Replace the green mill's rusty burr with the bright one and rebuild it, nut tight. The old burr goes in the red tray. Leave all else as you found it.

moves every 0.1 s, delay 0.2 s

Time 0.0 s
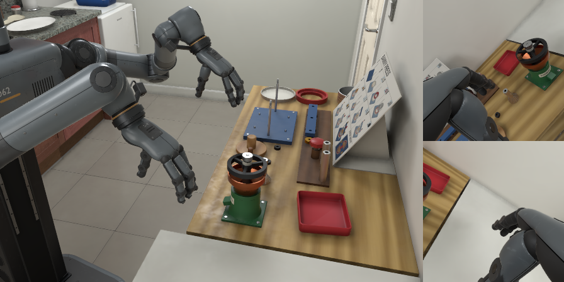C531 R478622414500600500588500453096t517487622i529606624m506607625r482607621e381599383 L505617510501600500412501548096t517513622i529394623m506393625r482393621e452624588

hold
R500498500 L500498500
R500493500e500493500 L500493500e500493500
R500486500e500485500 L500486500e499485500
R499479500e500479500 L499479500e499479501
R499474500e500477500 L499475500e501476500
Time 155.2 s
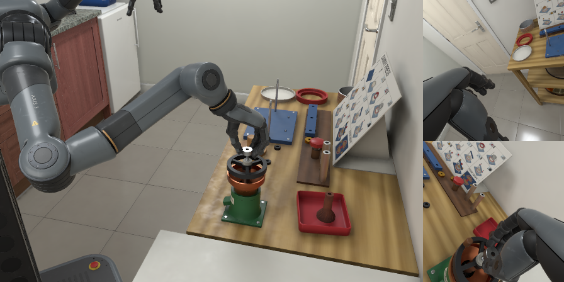C531 R522630456501600500598499518017t517530623i525563624m506565625r486559621e423609410 L440584634501600500411501454096t517513622i529394623m506393625r482393621e345591633

R499499502
R497499502
R497499501
R497500500
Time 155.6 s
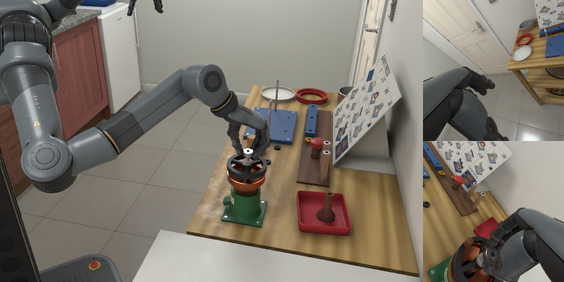C531 R522631456500600500598500518018t517530623i525563624m506565624r486559621e423609411 L440584634501600500411501454096t517513622i529394623m506393625r482393621e345591633

R498500499
R498500498
R499499498
R500499498
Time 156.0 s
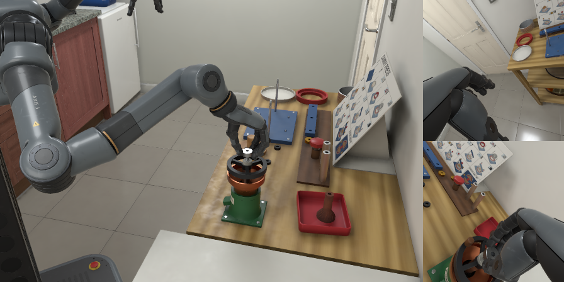C531 R522631456501600500598499518018t517530623i525563624m506565624r486559621e422610410 L440584634501600500411501454096t517513622i529394623m506393625r482393621e345591633

hold
R501499499
R500500500
R499500501
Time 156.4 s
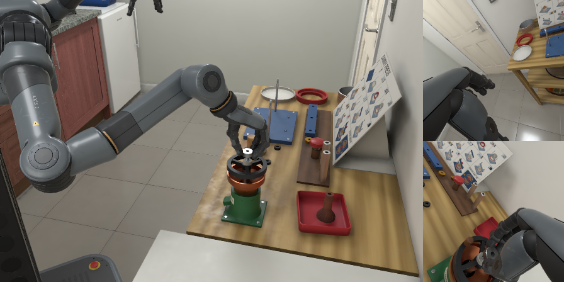C531 R522631456500600500598500518018t517530623i525563624m506565624r486559621e422610410 L440584635501600500411501454096t517513622i529394623m506393625r482393621e345591633

hold
hold
hold
R499502500
R499505500
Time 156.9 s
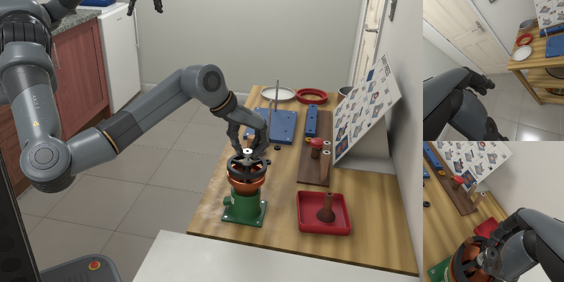C531 R522631456500600500598500518018t517530623i525563624m506565624r486559621e423610411 L440584634501600500411501454096t517513622i529394623m506393625r482393621e345591633

R499507500
R499506500
hold
hold
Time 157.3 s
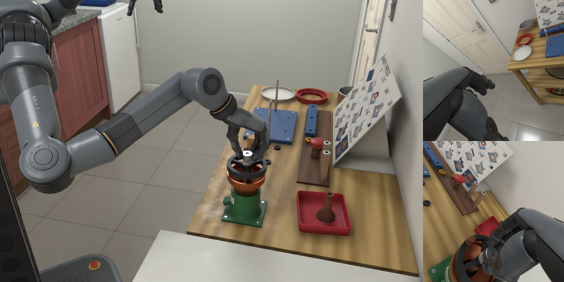C531 R522633456500600500598500518017t517530623i525563624m506565624r486559621e422610411 L440584634501600500411501454096t517513622i529394623m506393625r482393621e345591633

R500502499500520501500
R500502499501540501500
R500502499501549500500
R501502498500549500500t502511497i499493498m500494498
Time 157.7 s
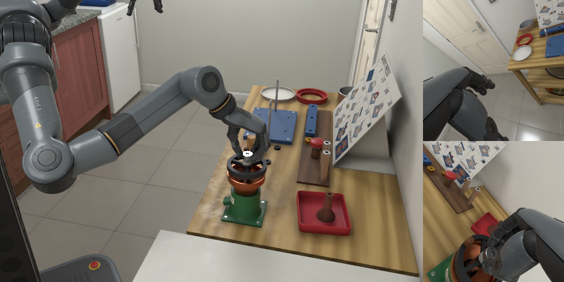C531 R522633456500600500600500498017t517530623i525563624m506565624r486559621e423611412 L440584634501600500411501454096t517513622i529394623m506393625r482393621e345591633

R501502498500549500500t501504499i500498499m500498499
R501502497501546500500t499500500i500501500m500501500r500501500e528509532
R501502498500530501500t499499500i500502500m500502500r500502500
R500502498500512501500i500502500m500503500r500503500
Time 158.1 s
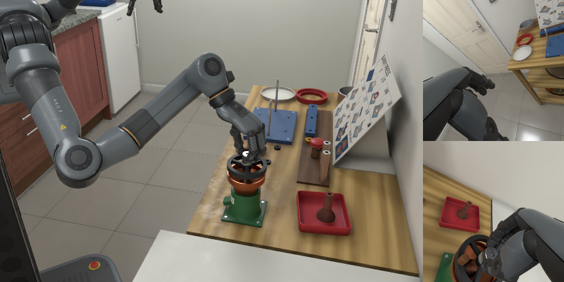C531 R522633456501600500575500434019t518529623i525564624m506565624r486559621e432617423 L440584635501600500411501454096t517513622i529394623m506393625r482393621e345591633

Rt500499499i500503500m500503500r500503500
Rt500495499i501506500m500506500r499507500
Rt500491500i501509501m500508501r499514500
Rt500491500i501507500r499512500
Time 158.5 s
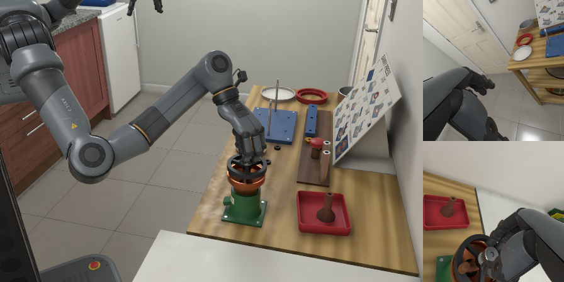C531 R522634456500600501561500421025t517526623i525567624m506568624r486562621e437619429 L440584634501600500411501454096t517513622i529394623m506393625r482393621e345591633

Rt500496500
Rm500501500
R502499500500499500500
R511501496499492500500t500501501
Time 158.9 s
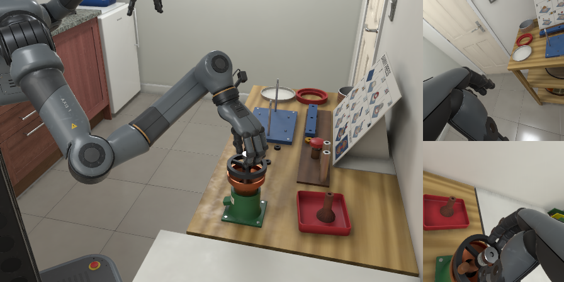C531 R522634456500600500561500421041t517518623i526574624m506575625r485575621e437619429 L440584634501600500411501454096t517513622i529394623m506393625r482393621e346591633

R521502493499485500500
R521502495500482500500
R516501498500482500500
R512501496499481500500t499508499
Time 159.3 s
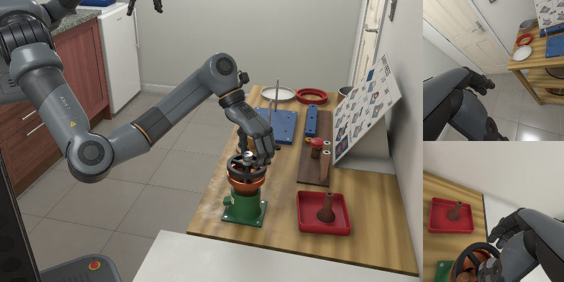C531 R528634455500600500572500431046t518512624i526575624m506575625r485575621e437617427 L440584635501600500411501454096t517513622i529394623m506393625r482393621e345591633

R509500494500481499500t498508499e493492485
R504500493500481499500t496507499e490492483
R499500491500481500500t495504499 L499499498
R495500492500481500500t494500500
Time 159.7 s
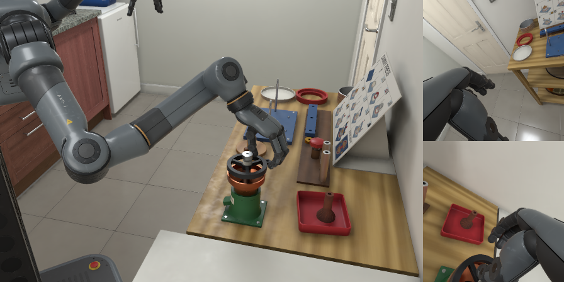C531 R533635454500600500588500453038t521520623i526575624m506575625r485575621e437614423 L440584635501600500411501454096t517513622i529394623m506393625r482393621e345591633

R494501495500481500500t495496500
R492501499500480500500t496493501
R491500503500480499500t498492501
R490500506500481499500t500492501
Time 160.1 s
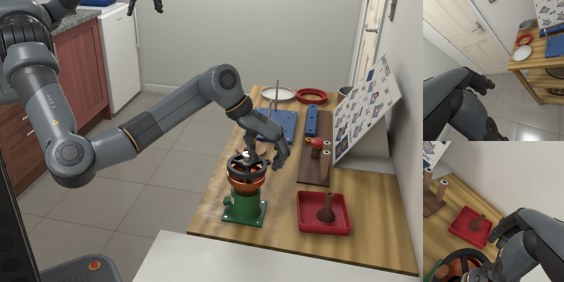C531 R532634451500600500598500479033t515525623i526575624m506575625r485575621e432611417 L440584634501600500411501454096t517513622i529394623m506393625r482393621e346591633

R490500510500482500500t501493501 L499500502
R492500514500483500500t503495500
R494500516500486500500t504497500 L499500501
R498500516500492500500t506500500
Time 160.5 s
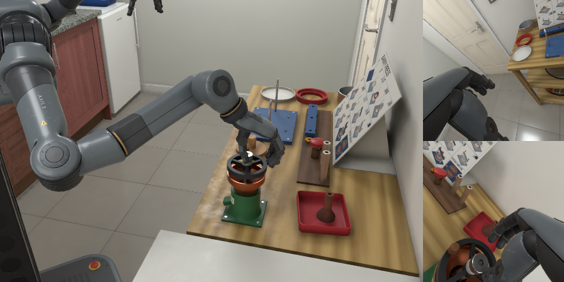C531 R528635453500600500600500507042t512516624i526575624m506575625r485575621e427610412 L440584634501600501411501454096t517513622i529394623m506393625r482393621e346591633

R502500515t506504500
R506499512t505507500
R510499508t503510500
R512500501t502510500 L502500499
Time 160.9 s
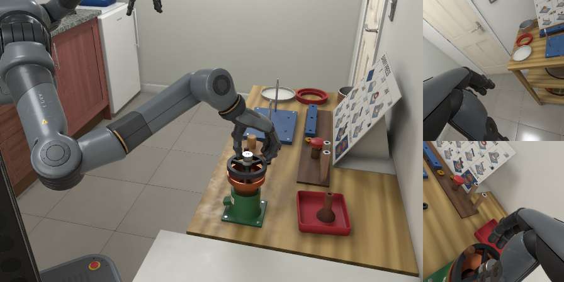C531 R527635459500600500598500518048t517510624i526575624m506575625r485575621e427609412 L439584634501600500411501454096t517513622i529394623m506393625r482393621e345591633

R512500496t500509500
R510500492
R507500488t497503500
R503500484t495500500
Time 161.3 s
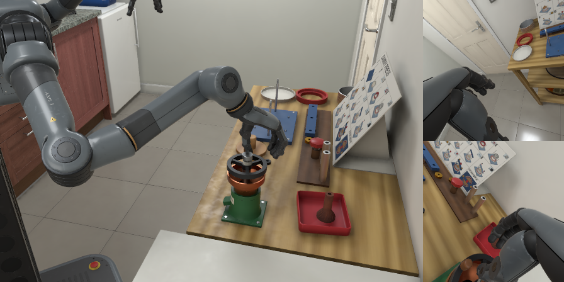C531 R532635461500600500598500518038t521521624i526575624m506575625r485575621e431609414 L440584635501600500411501454096t517513622i529394623m506393625r482393621e345591633

R499501484t494497500
R494501486t494494500
R489501491t496491500
R487501497t498490501e490499494
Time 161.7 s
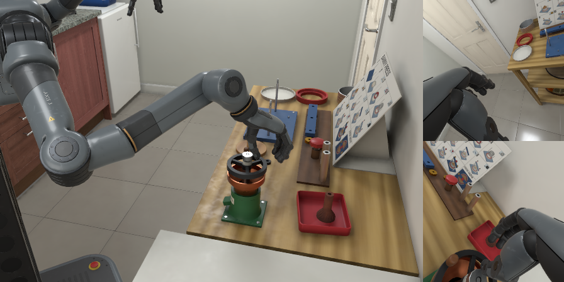C531 R533634455500600500598500517031t517527623i526575624m506575625r485575621e431608413 L440584635501600500411501454096t517513622i529394623m506393625r482393621e345591633

R487501503t500490501
R490500508t501492501
R492501513t503495500 L499501502
R496500514t505499500
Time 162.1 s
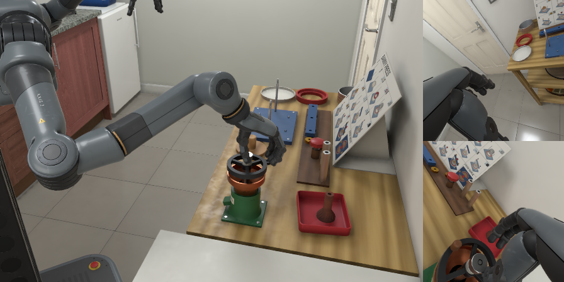C531 R528635453500600500599500517041t512517623i526575624m506575625r485575621e427608411 L440584634501600501411501454096t517513622i529394623m506393625r482393621e346591633

R499500514t506502500
R501500513t505505500
R501500509t503507500 L500500500
R494500501t502507500
